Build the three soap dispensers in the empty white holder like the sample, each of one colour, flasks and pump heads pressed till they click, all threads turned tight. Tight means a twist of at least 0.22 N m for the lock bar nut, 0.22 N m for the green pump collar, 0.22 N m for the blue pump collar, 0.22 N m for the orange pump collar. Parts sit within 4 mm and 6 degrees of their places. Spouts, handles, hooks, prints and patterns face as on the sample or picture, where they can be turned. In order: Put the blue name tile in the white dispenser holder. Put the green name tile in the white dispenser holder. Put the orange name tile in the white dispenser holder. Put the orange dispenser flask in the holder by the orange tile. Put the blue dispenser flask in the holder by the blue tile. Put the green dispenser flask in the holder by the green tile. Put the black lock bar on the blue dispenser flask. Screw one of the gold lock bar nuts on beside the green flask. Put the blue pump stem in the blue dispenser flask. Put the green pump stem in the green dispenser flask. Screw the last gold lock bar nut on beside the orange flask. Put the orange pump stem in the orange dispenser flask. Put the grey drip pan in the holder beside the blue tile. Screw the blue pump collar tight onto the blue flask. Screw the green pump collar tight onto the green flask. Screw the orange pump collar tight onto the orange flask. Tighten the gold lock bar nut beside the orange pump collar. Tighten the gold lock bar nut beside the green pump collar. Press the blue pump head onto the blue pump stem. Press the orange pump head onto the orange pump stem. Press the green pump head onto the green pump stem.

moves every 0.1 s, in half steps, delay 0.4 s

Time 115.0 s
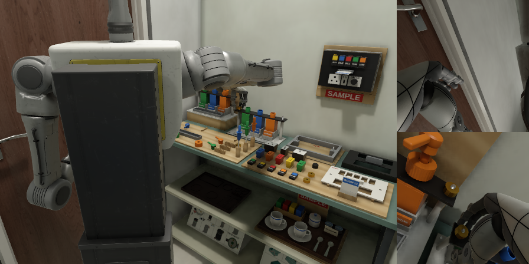C522 R556614620500600500574500567046t514521634i527584636m507583636r489544571e570548520 L367541471468410470594465506104t509510633i525388635m506387635r489387631e377629435

R471498482i499484498
R470498497i500488498
R474500513i500499500
R479500522i501505501
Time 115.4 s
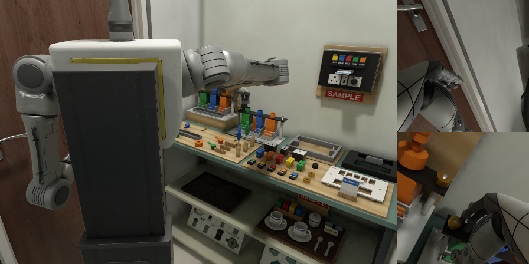C522 R558614614500600500575499566046t514521634i526588636m507579635r489544571e575546516 L368540471468410470594465506104t509510633i525388635m506387635r489387631e377628434

R481498526i501507501
R480498528i501508502m501502501
R487502532i501507501m502506502
R497504535m502509503
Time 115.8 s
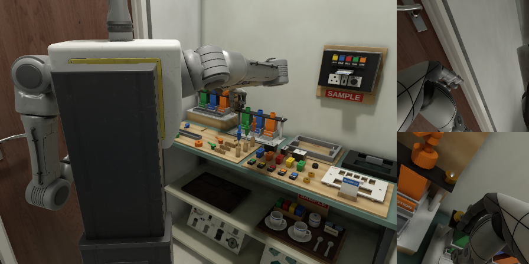C522 R552614614500600500574500567038t514521634i525572634m507579635r489544571e573547517 L367541471468410470593465506104t509510633i525388635m506387635r489387631e377628434

R508506532i500501500m502513504
R519506524i500499500m501515504
R526504510m501516504
R525500496m500510502e507494495
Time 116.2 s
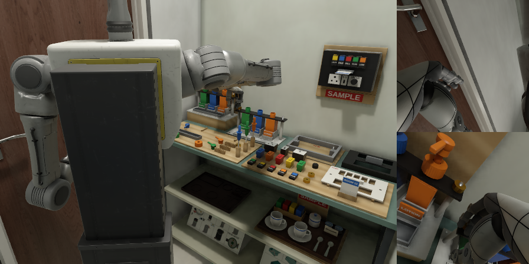C522 R549614620500600500575500566038t514522634i526580636m506570632r489544571e567549523 L367541470468410470593465506104t509510633i525388635m506387635r489387631e377628434

R519496478m499499500
R515494469m499494499
R513496468m499493498
R514498471m499492498
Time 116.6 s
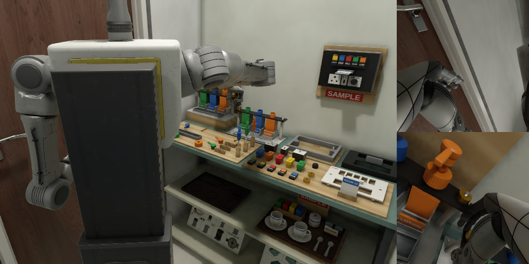C522 R552615625500600500574500567045t514522634i526580636m508585637r489544571e566548524 L367541471468410470594465506104t509510633i525388635m506387635r489387631e377629435

R510498469i498495499m500493498
R503498465i497491499m500495499
R492498466i497488499m500499500
R480498471i498485499m500501501
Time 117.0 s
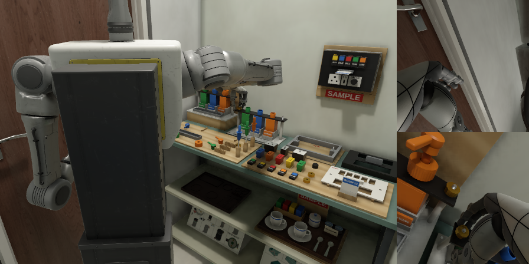C522 R556614620500600500574500567047t514521634i527584636m507585636r489544571e570547520 L367541471468410470594465506104t509510633i525388635m506387635r489387631e377629435

R471498482i499485498
R470498497i500489498m500501500
R474498513i501500500
R479498522i501505501
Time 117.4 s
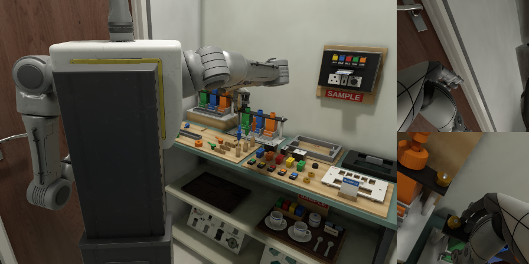C522 R558615614500600500575499566045t514521634i525588636m507578635r489544571e575547516 L368540471468410470594465506104t509510633i525388635m506387635r489387631e377629435

R481498526i501506501e472500526
R482498529i501507501
R487502532i501507501m501505502
R497504535m502509503
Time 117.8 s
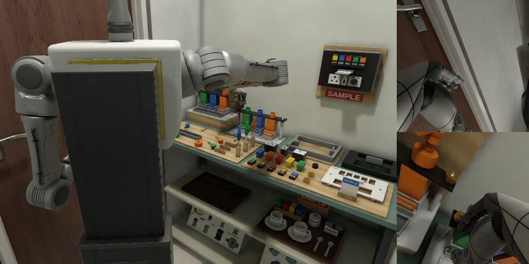C522 R552615614500600500574500567039t514521634i524573634m507580635r489544571e573548517 L367541471468410470593465506104t509510633i525388635m506387635r489387631e377629435

R508504532i500501500m502512504
R519506524i500498500m502515505
R526504510i500498500m501516505
R526500494m500511502
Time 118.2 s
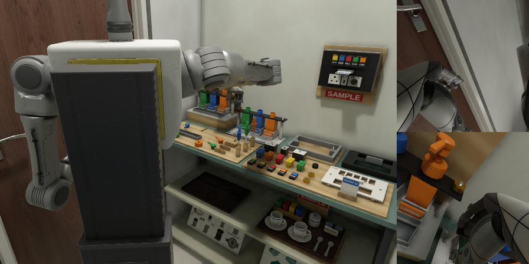C522 R549614619500600500575500566038t514522634i526580635m506571632r489544571e568548522 L367541470468410470593465506104t509510633i525388635m506387635r489387631e377629435

R518494480m499499499
R514496471m499494498
R513498468
R515498469m499492499
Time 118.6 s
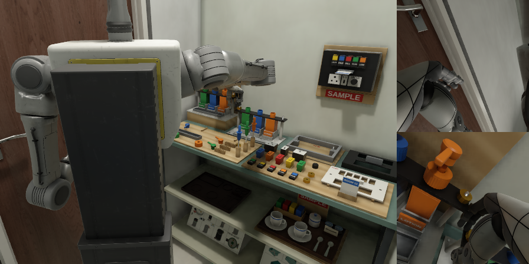C522 R551615625500600499574500567044t514522634i526580635m508584637r489544571e565549524 L367541471468410470593465506104t509510633i525388635m506387635r489387631e377629435

R511498467m499492498
R506498464i498491499m499494499
R492498466i497488499m500499500
R480498471i497485499m500501501e507492495
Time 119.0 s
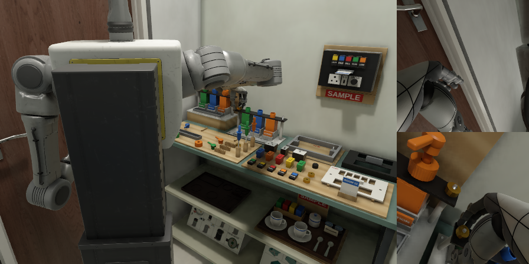C522 R556615620500600500574500567047t514521634i527585636m507585636r489544571e571548519 L367541471468410470594465506104t509510633i525388635m506387635r489387631e377629434

R470498484i498485498e497494505
R468498496i500489498e489502512
R474498513i501499500
R480498523i501505501
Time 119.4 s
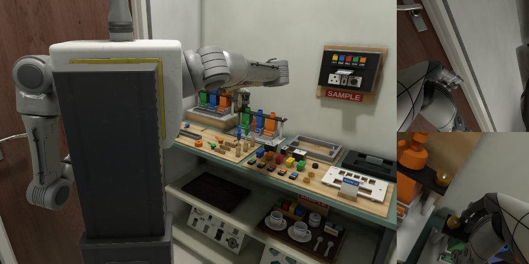C522 R558615614500600500575499566045t514521634i526588636m506578635r489544571e575547516 L368540471468410470594465506104t509510633i525388635m506387635r489387631e377629434

R481498526i501506501
R481498526i501507501m501502500
R487502532i501507501m502506501
R497504535m502509502
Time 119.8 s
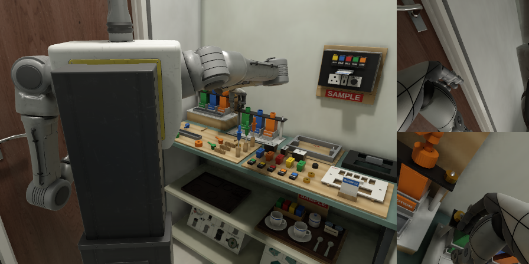C522 R552615613500600500574500567038t514521634i524573634m507579636r489544571e574547517 L367541471468410470593465506104t509510633i525388635m506387635r489387631e377629435

R508506532i500501500m502512503
R519504524i500499500m502515504
R526502510m501515504
R528500495i500499500m500510503
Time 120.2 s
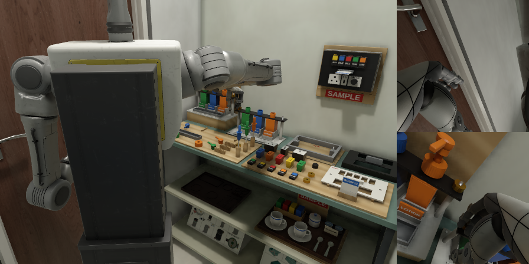C522 R549614619500600500575500566038t514522634i525580635m506572633r489544571e568548522 L367541470468410470593465506104t509510633i525388635m506387635r489387631e377629435

R534496489m499500500
R536494488m499495499
R523496492m499493499
R506496497
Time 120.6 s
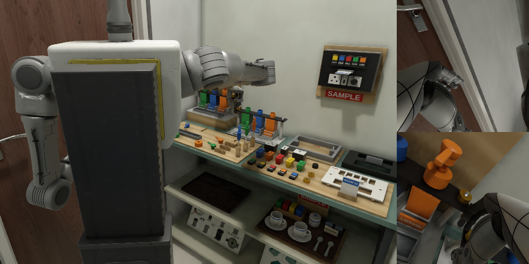C522 R551615625500600500574500567044t514522634i526580636m508584636r489544571e565549524 L367541471468410470593465506104t509510633i525388635m506387635r489387631e377629435

hold
hold
R486498508
R474500518
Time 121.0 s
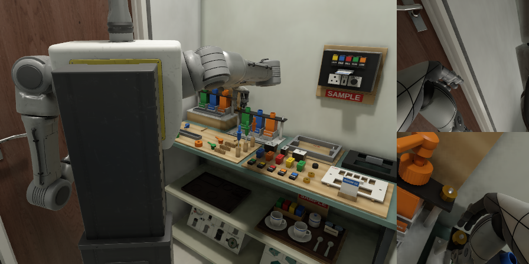C522 R558615623500600500574500567043t514521634i526580636m507582636r489544571e568548522 L367540471468410470594465506104t509510633i525388635m506387635r489387631e377629435

R464500516
R461498508e475498520
R462496495
R463496480
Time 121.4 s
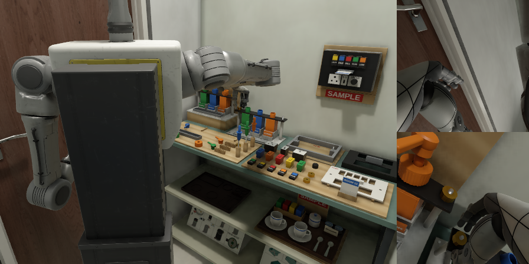C522 R558615624500600500574500567042t514521634i526580636m507580636r489544571e567548522 L367540471468410470594465506104t509510633i525388635m506387635r489387631e377629435

R468498467
R474498460
R489498458
R511498460i500499500
